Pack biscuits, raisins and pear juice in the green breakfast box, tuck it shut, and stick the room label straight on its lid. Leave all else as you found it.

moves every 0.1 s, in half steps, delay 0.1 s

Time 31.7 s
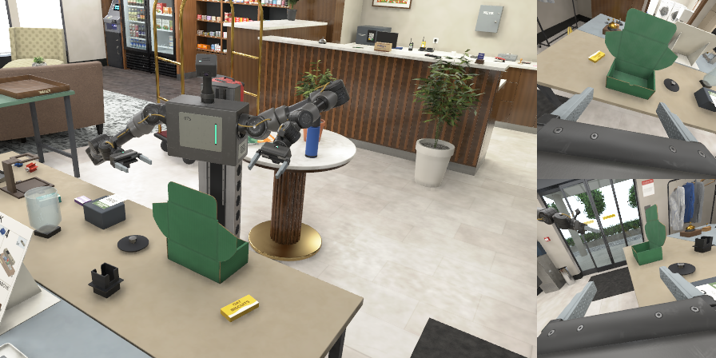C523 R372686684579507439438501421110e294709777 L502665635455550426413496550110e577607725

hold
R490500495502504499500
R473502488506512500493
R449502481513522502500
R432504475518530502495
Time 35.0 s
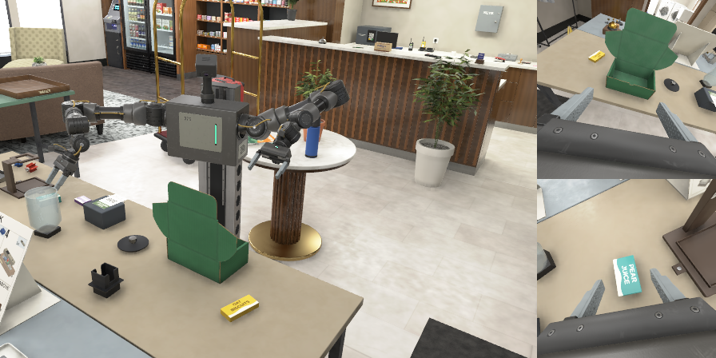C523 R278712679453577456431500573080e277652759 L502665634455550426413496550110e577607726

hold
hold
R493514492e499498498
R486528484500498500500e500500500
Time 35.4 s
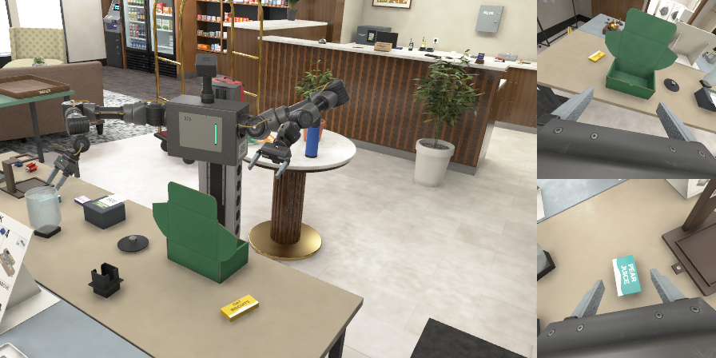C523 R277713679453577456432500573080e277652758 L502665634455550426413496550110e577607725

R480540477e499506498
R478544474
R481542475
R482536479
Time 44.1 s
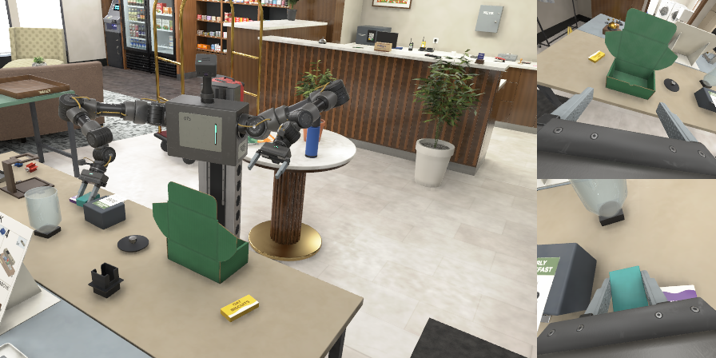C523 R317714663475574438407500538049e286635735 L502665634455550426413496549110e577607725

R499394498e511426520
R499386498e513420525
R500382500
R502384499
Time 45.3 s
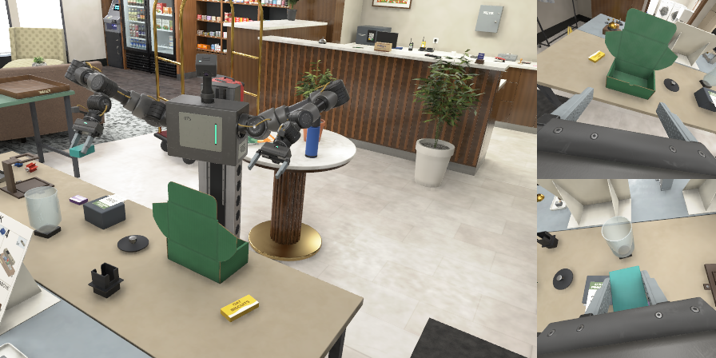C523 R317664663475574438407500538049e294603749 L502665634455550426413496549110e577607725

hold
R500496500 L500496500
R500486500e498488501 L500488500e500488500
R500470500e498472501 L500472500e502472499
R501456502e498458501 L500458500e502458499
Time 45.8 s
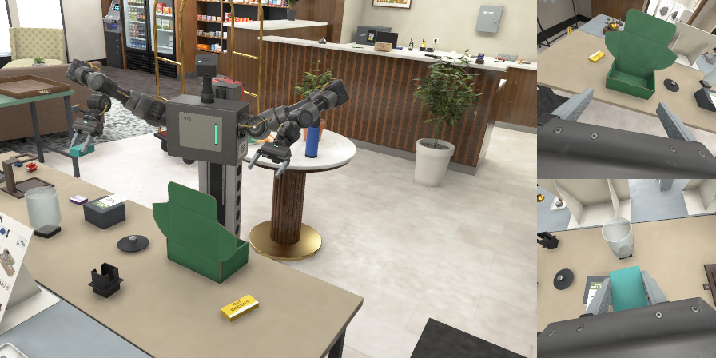C523 R317661663475574438407500538049e294601749 L502662634455550426413496550110e577604726

R501446502e501450502 L501448502e499450503
R501442502e501448504 L501442502e498446505
R500444500e501450504 L500444500e498446505
R500452500e501454502 L500452500e498452501
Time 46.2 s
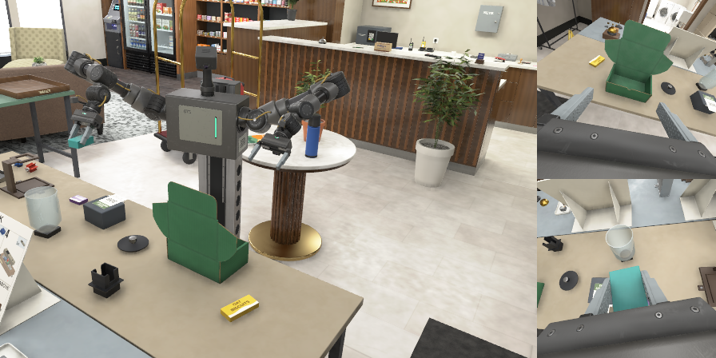C523 R317651663475574438407500538049e294591749 L502652634455550426413496549110e576594726

R500458500e500456500 L500458500e499456498
R500458500e500456500 L500460500e502458499
R500456500e500456500 L500458500e502458499
R500454500e500456500 L501456502e500456500
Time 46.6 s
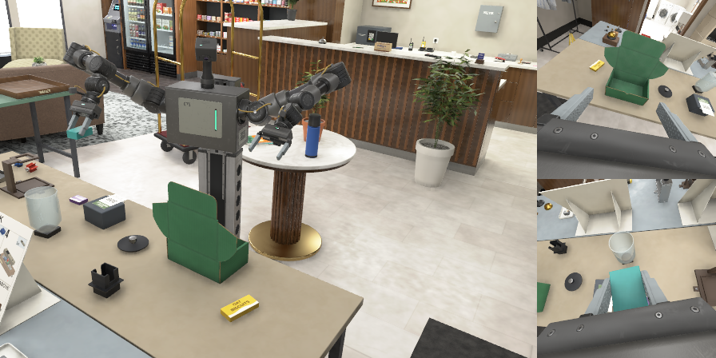C523 R317642663475574438407500538049e294582749 L502643634455550426413496550110e576585726

R501454502e500454500 L501454502e500454500
R501452502e500454500 L500452500e500454500
R500454500e500454500 L500454500e502456499
R500462500e499458498 L500464500e502462495
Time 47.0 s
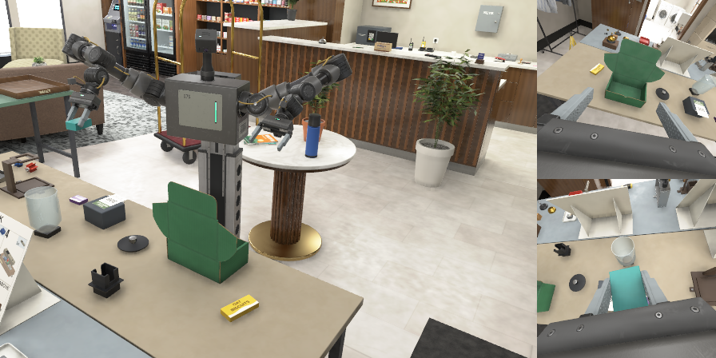C523 R317634663475574438407500538049e294574749 L502635634455550426413496549110e576576726

R500476500e497468497 L500476500e504472492
hold
hold
hold
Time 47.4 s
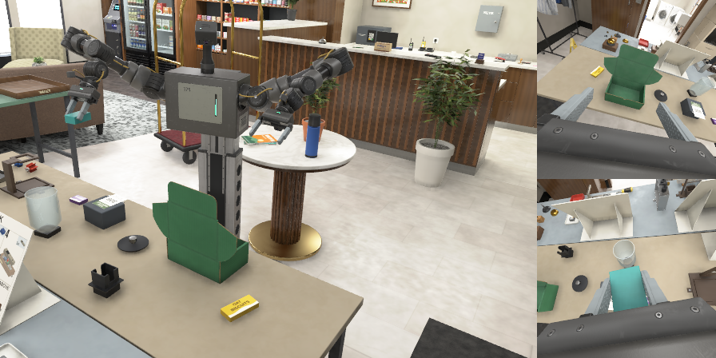C523 R317630663475574438407500538049e294570749 L502631634455550426413496549110e577573725

hold
hold
hold
B500500504
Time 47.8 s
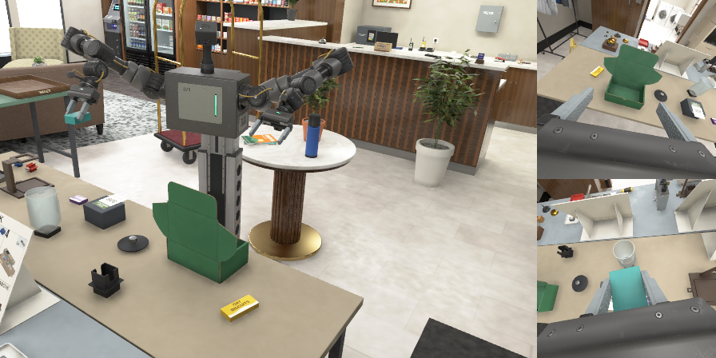C523 R317630663475574438407500538049e294570749 L502631634455550426413496550110e577573725

B499500511
B498500522
L503500503 B496500532
R504496501 B495500542
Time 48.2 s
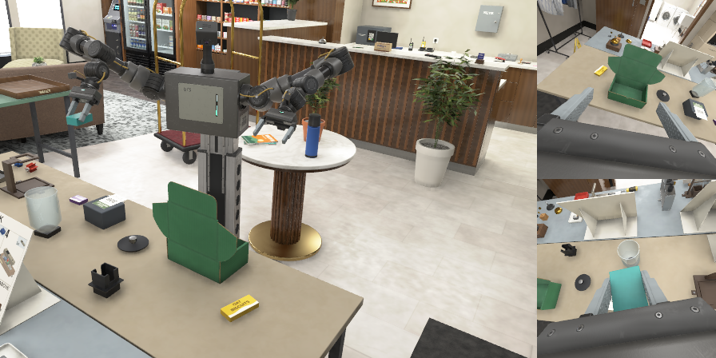C523 R325631656479574437405500531049e295570742 L512631640461550423410496543110e580573734

B495500550
R504498501 L503498501 B494500558
L502500499 B493500565
R502500499 B493500572
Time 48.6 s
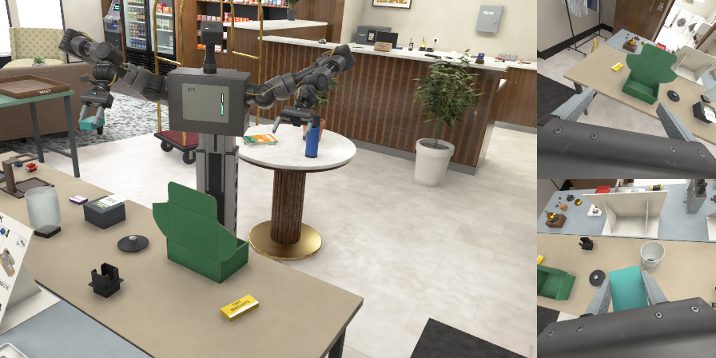C523 R345631643489574434401500517049e303569721 L531631655472550418405496530110e585573760

B493499576
L503498503 B491499580
R500498500500498500500 B491499583
B491499584
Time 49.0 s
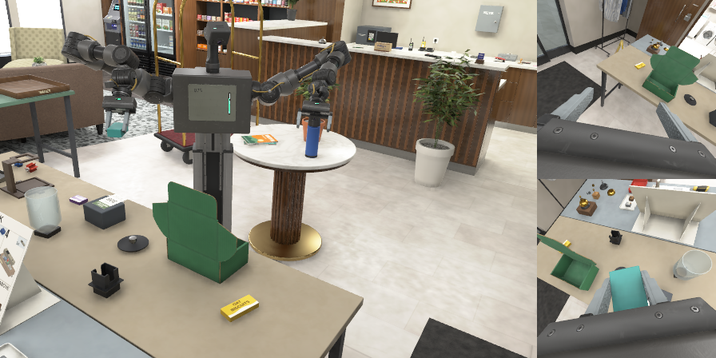C523 R382630627506574433400500490049e319569695 L559631687494550413400496504110e584573798

B491499584
R500500500 B491499583
B492499582
B492499578
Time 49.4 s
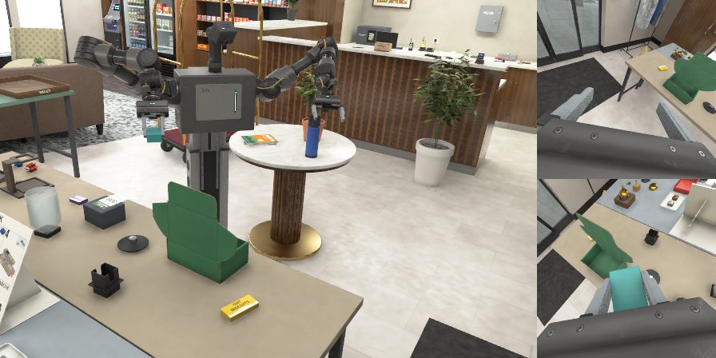C523 R414630622520574436405500470049e341570673 L575631717512550414402496483110e574573835

B492499574
L498500501 B493499569
R496498501 B494499562
L497500499 B494500554
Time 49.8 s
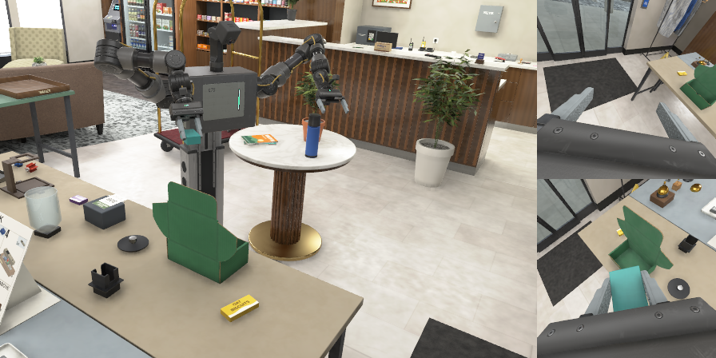C523 R446630623533574442413500451049e364570658 L584631749530550418407496464110e560573865

L499500496 B495500545
B496500537
R497500499 B498500527
R497500499 B499500517
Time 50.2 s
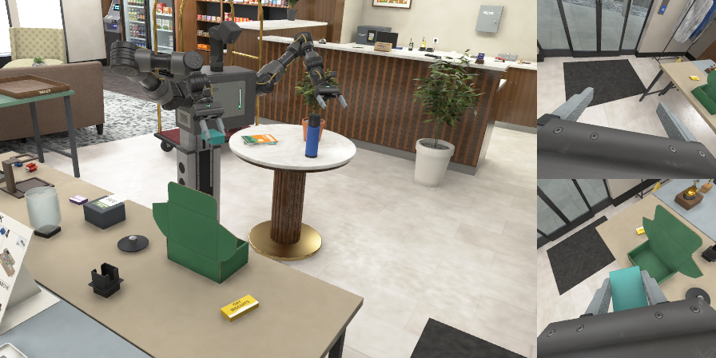C523 R463630627539574446419500442049e377570652 L586631767538550422412496454110e549573879

R496500499500502500500 L501500496
B503500502
B510500500
B519500500
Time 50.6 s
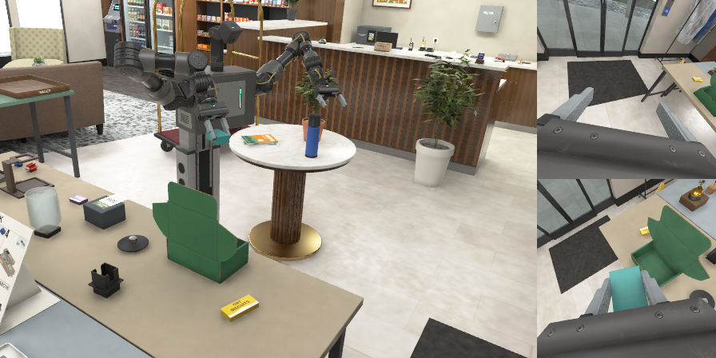C523 R465630626539574445419500441049e380570651 L587631767540549423412496452110e549573879

L503502497 B527500500
B535500500
B542500501
B549500501
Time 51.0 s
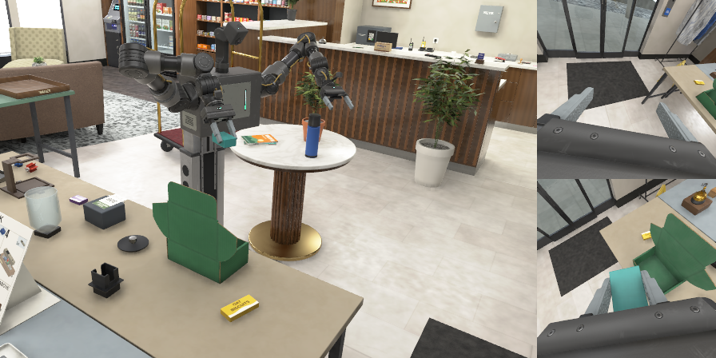C523 R474630616539574446419500441049e389570641 L596631757539550423412496452110e558573869

B555500501
B560500500
B564500500
B568500500
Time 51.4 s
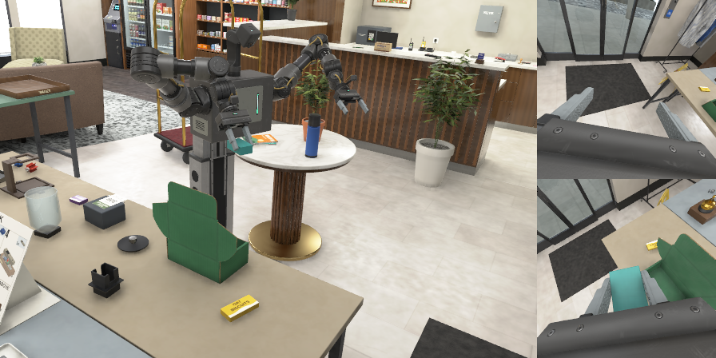C523 R490630598539574446419500441049e405570623 L612631739540550423412496452110e574573851

B572500500
B574500500
B574500500
B576500500
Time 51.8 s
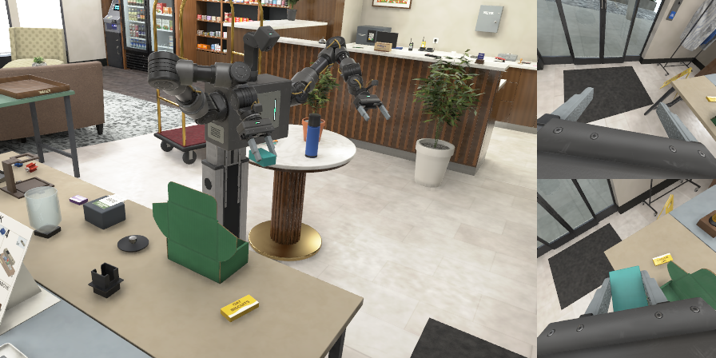C523 R513630572539574446419500441049e425570600 L635631714539550423412496452110e595573828

B574500500
B574500500
B570500500
B567500500
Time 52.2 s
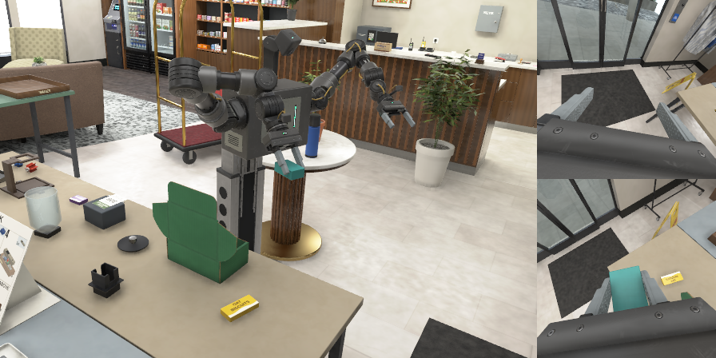C523 R534630549539574446419500441049e446570577 L655631691539550423412496452110e615573806

B563500500
B558500500
B553500500
B548500500
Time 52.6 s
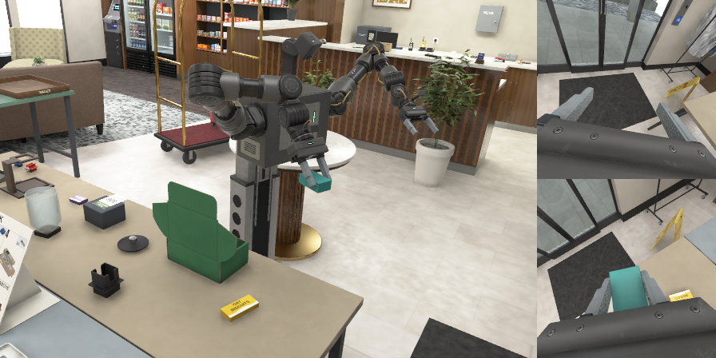C523 R548630534539574446419500441049e462570559 L669631675539550423412496452110e632573787

B540500500
B533500500
B526500500
B518500500
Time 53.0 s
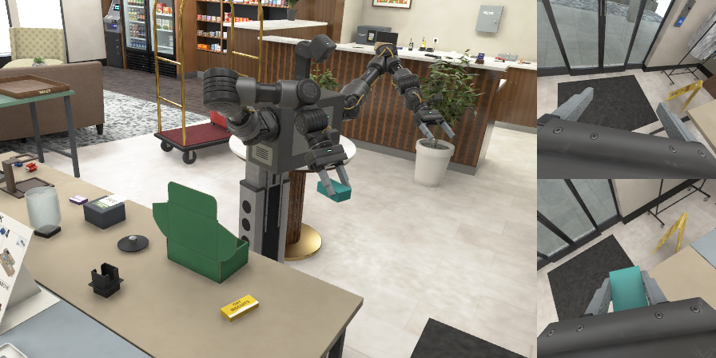C523 R558631522539574446419500441049e472570548 L680631664539550423412496452110e641573776

B510500500
B502500498
B499500492
B497500484
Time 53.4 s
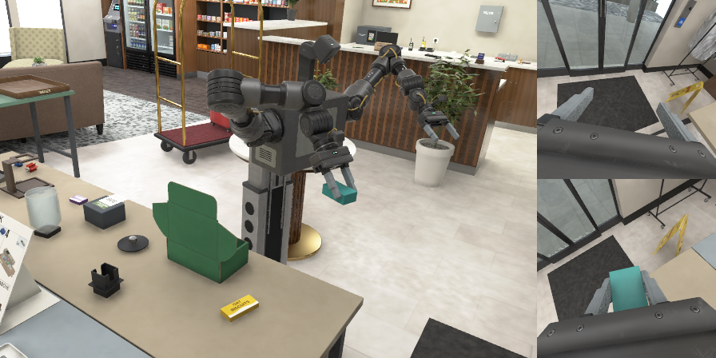C523 R558630521539574446419500442049e473570547 L681631662539550422412496453110e643573774

B496500475
R499500496 L501500496 B494500468
R497500497 B493500459
B492500452
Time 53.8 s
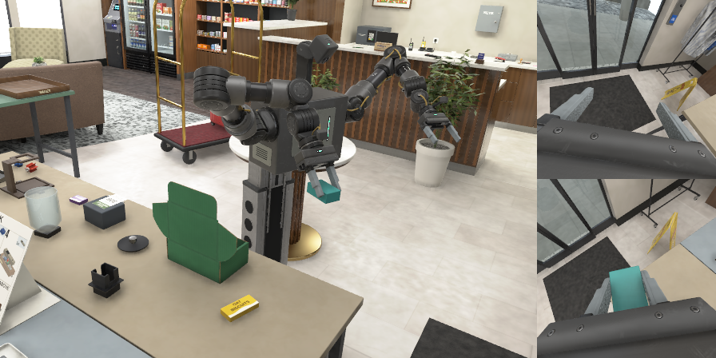C523 R539630521533574442413500451049e460570554 L676631648531550419407496462110e650573765

L496498501 B492500446
B491500440
R498500501 L499500498 B489500433
B488501427
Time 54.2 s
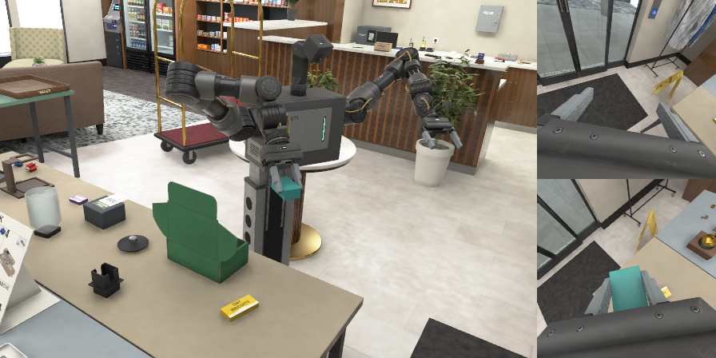C523 R508631525522574437406500467049e437570570 L666631626516550415402496479110e660573747

B488501423
B487501419
B486501418
B486501415
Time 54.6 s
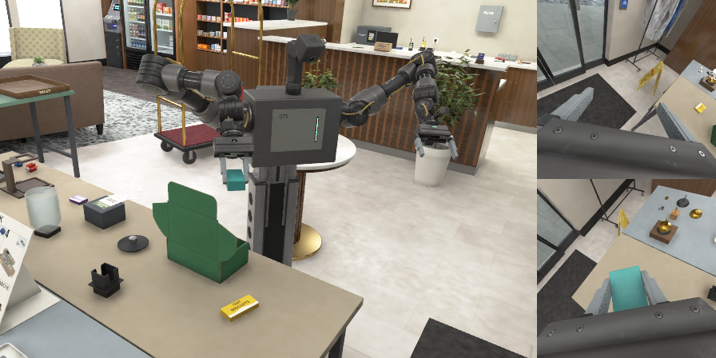C523 R474631536509574434401500486049e411570598 L649631603499550413400496499110e668573720

R501498502 B486501412
R499498503 L498500501 B486501412
B486501413
B486501413
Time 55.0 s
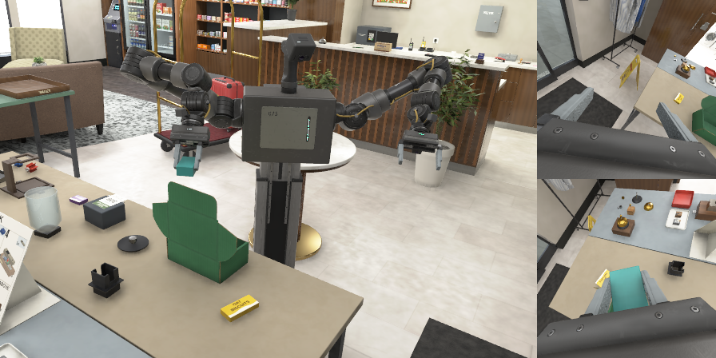C523 R432630563490574434401500515049e390570636 L618631578474550417404496527110e670573688

B486501414
B487501418
B487501422
B488501425
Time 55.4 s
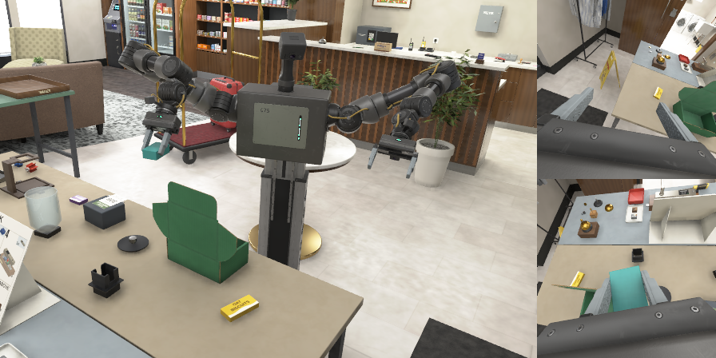C523 R407630590477574437406500535049e380570675 L592631566458550424412496547110e665573659

B489501430
R502498499 L503500501 B490501435
B490501442
B491500449
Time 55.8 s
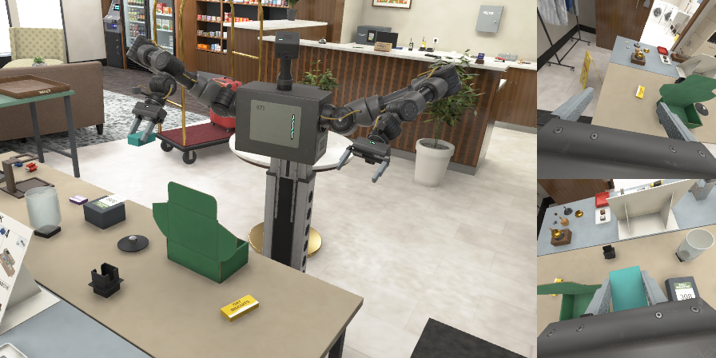C523 R387630621464574444416500554049e379570706 L564631560443550435423496564110e655573637

B493500456
R502500499 B494500463
L502500499 B495500470
R501500497 L502500499 B496500479
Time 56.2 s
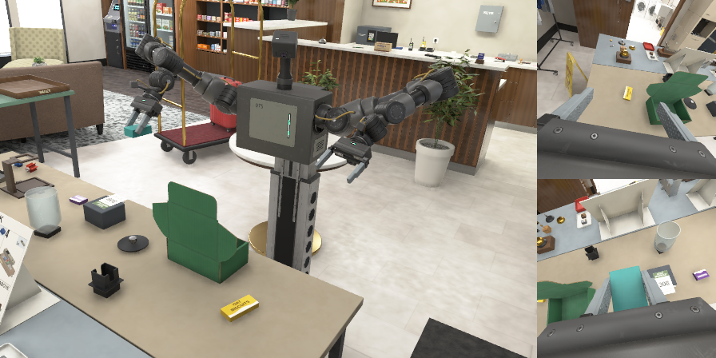C523 R381630637459574447421500562049e381570725 L550631559436550441430496571110e648573626

B498500487
R503498497 L504500499
L504500499
hold
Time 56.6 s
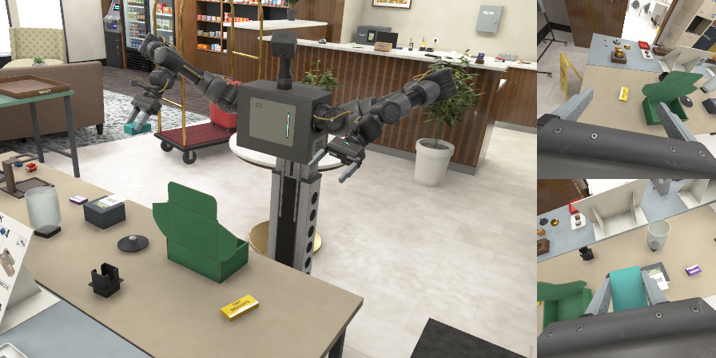C523 R380630640458574448422500563049e382570728 L549631558435550442431496573110e647573624

hold
hold
R502502499 L502500499500500500497
R515514488 L509510482501496504500
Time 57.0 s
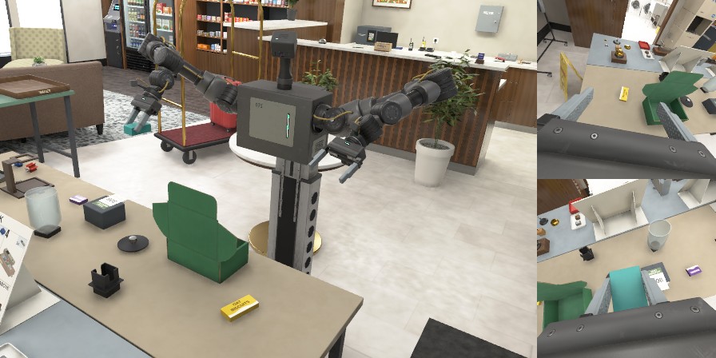C523 R380631639458574448422500563049e382570728 L549631558436550442431496572107e647573624

R531528473500498500500 L515524459503492508492
R548546454 L525538432504486511500
R560560441500496500500 L532550415506482513496
R567568437 L530562409508482512500
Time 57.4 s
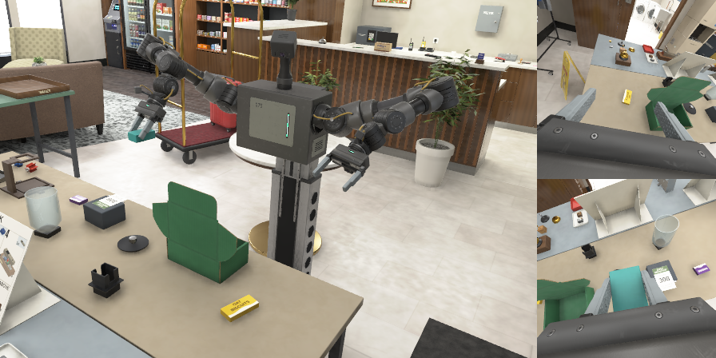C523 R390640630459574447421500562049e384569715 L554639545438547437425488565098e649583618

R570570438500496500500e532504383 L521572414508482512500
R568570439e538508383 L508580423510486509500
R568570439500496500500e543518384 L498586431511488507500
R568570439e544528388 L485592438512492504500
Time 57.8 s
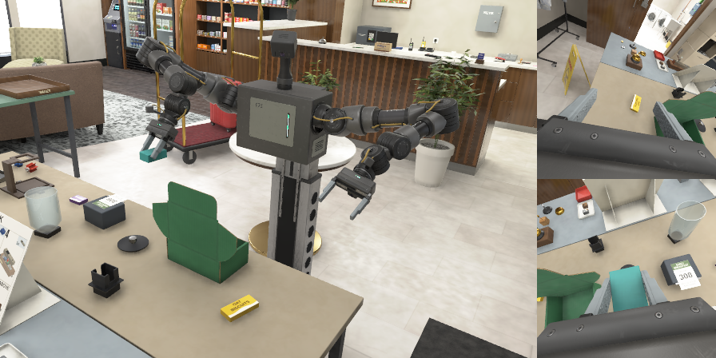C523 R401653619459574447420500560049e391571692 L555653532440548435421480558098e649601607

R569570436500496500500e549534390 L474594443511494502492
R568570439500496500500e552542398 L462596452510496499500
R570570438500496500500e556546403 L453594461511498496485
R568568439e557552408 L439590470511502494500
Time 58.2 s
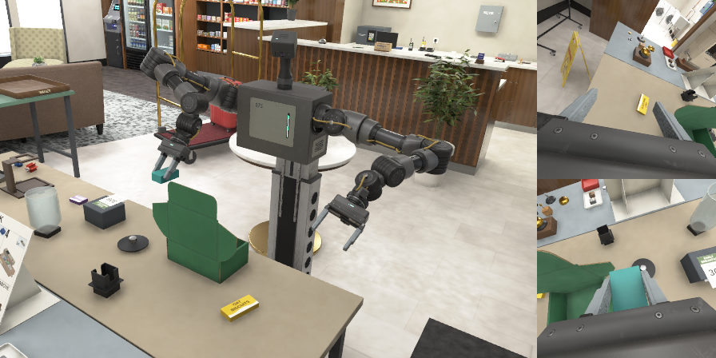C523 R415667607461574446419499559049e401579671 L549672522442553438420475554083e642637598

R566568439500496500500e558554417 L433586476510504492497
R566568439e559558425 L425584484509506490500
R566570439497496499500e561560431 L417580486507508489500
R568570439497496499500 L413576492506512487500
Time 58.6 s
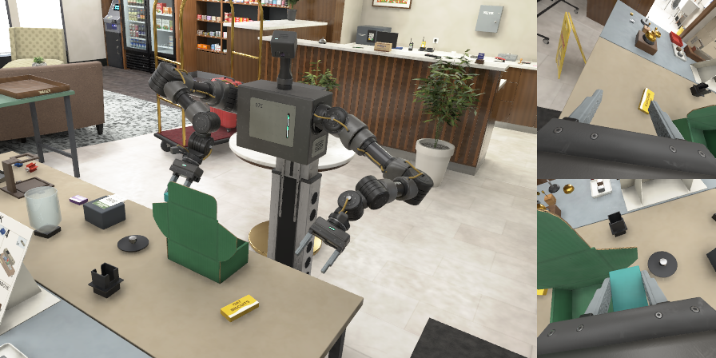C523 R430682593462574445418500557049e413591655 L532690517443561445421477557080e626656590

R568570439 L411572494506512485500
R566566439500496500500 L411566499503512484500
R560560446500496500500 L407560500501514483500
R547546459 L402554504500516481500
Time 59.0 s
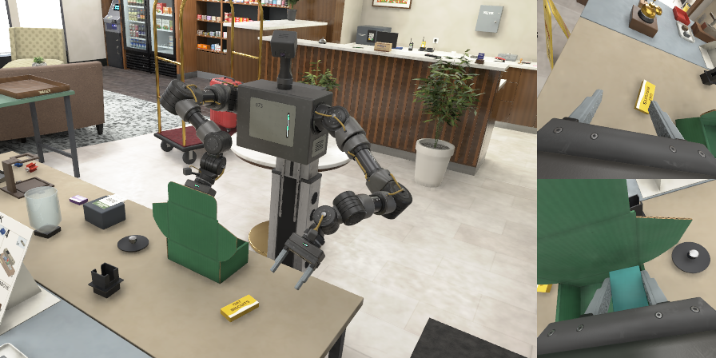C523 R442695581463575444417500555049e425603645 L514704517445568451424485564080e607665584

R531530473 L400546505497518480500
R516514486 L401540508495518479500
L410534508495518479500
L430524507496514482500
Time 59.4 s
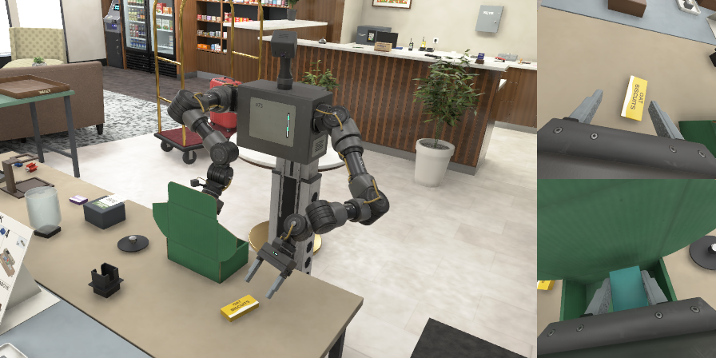C523 R445698578463574444416500555049e429608642 L495712518449574456432497573080e588667579

L451516506496510489500
L478508503498504494500
R500498500
hold
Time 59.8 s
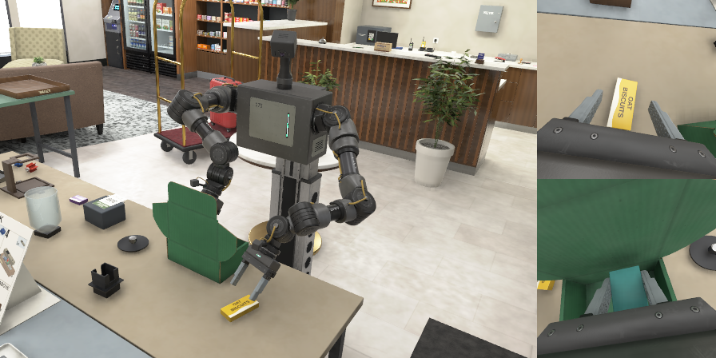C523 R445698578463574444416500555049e429608642 L491713518451575456434500575080e581667578

hold
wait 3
R501498502
R499498503
hold
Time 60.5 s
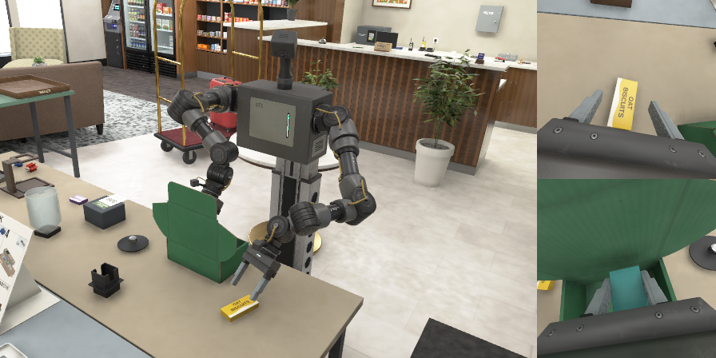C523 R445698578463574444416500555049e429608642 L491713519451575456434500575080e581667578

hold
hold
R499524498 L491512492
R497550492 L482526485
R494582489e495578498 L473540477
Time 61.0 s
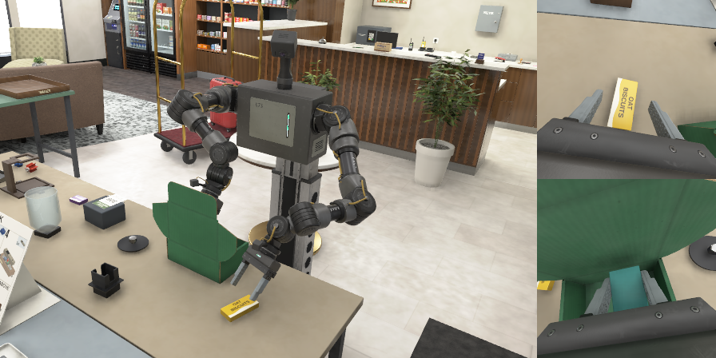C523 R445703578463575444416500555049e429611642 L489715517451575457434500575080e579668578

R491592486e496586499 L472544474
R492590490e495588504 L473542476
R496570493e494572506 L478534480
R496550495e492552507 L482524485498498501500
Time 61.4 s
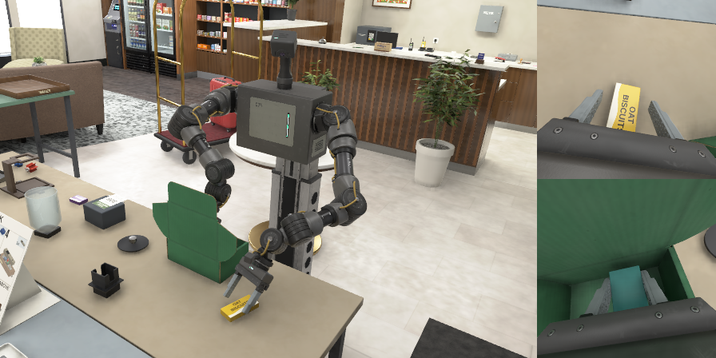C523 R443719576463575444416500555049e428628642 L484724512451576457434500575080e571669578

R497538497 L488520489
R497522499 L492512494
R500508500
hold
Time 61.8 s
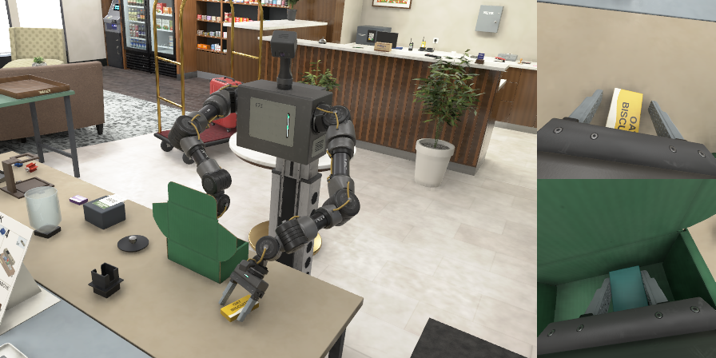C523 R442724575463574444416500555049e428632643 L482726511451575456433500574080e568669578

L501500502500500500460
L501500502500500500460
L500500500500500500460
L500498500500500500465
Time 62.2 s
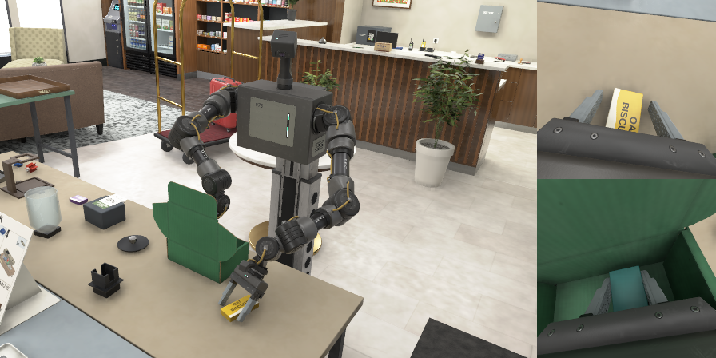C523 R443725575463574444416500555049e428632643 L482727511451575456433500574059e568669578

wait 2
R501498502500500500513
hold
R500500500
hold
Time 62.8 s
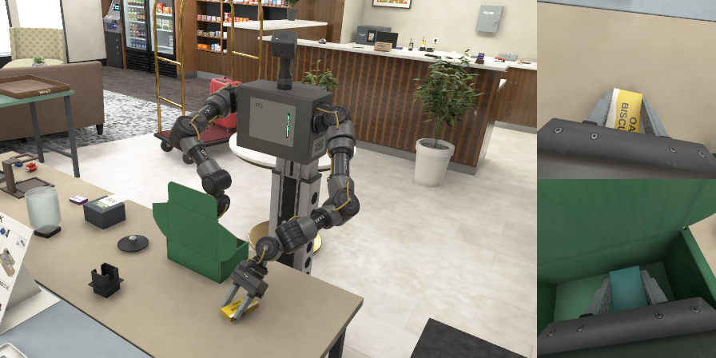C523 R442725575463574444416500555049e428632643 L482726511451575456433500574049e568669578

hold
hold
hold
hold
hold
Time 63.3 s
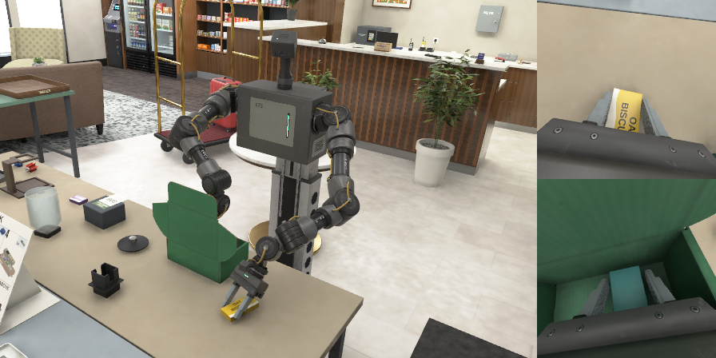C523 R443725575463574444416500555062e428632643 L482726511451575456433500574049e568669578

hold
hold
hold
L498500501
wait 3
R504474505 L501474502
R505446509 L503450501
R506410513 L516430505505498496500
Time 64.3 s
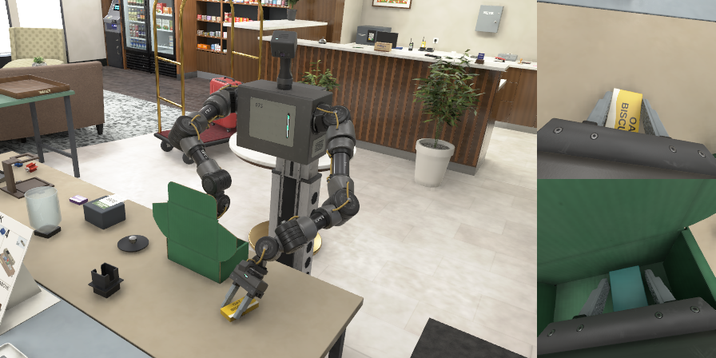C523 R443722575464575444416500555062e427629643 L482724511451575456433500574049e569668578

R503396520500500500504 L536428511512494492500
R482396534 L565434522521490487500
R455410549500498500509e443422526 L588442533528488482500
R428434563 L591452556529486486500
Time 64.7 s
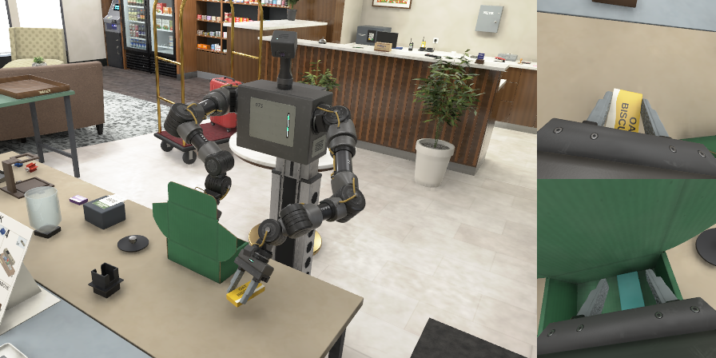C523 R442703580464574444416500554071e420615646 L491711514458582461430498571049e574661574

R414454570502498499505 L573458578528486495500e554462486
R405472575 L541474600519488506500e572472494
R404482577 L508484611511490513500e574476500
R404492579 L476486616500492513500e542478498
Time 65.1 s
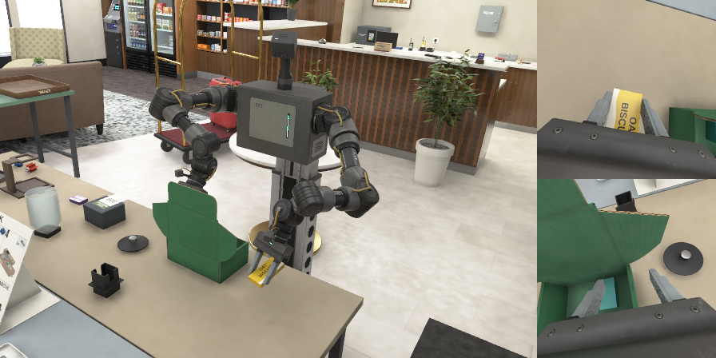C523 R425694594465575443415500553076e402607659 L503704529461587469424489564049e586655572

R404500577500498500503 L454478607492490507500e495464485
R403506575 L432470593484488497500e431446471
R401510576 L422464580478488491500e380422465
R410508571 L421460565476488487500e351386466
